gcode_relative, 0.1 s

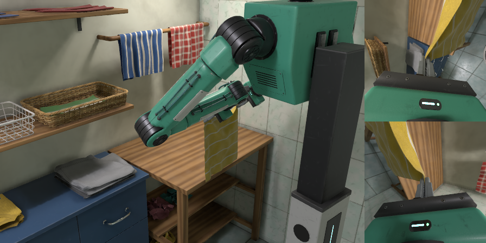R 420 -132 339, 70 13 -70, 69 11 71, 2. L 379 106 338, 70 13 -71, -70 -13 -71, 2. Base. Camera -667 1014 894, 74 -55 -38, -60 -80 0

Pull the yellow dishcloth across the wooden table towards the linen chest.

T1 G91 G1 X0.0 Y0.0 Z0.0 A0.0 B0.0 C0.0 S0.0
T2 G91 G1 X0.0 Y0.0 Z0.0 A0.0 B0.0 C0.0 S1.3
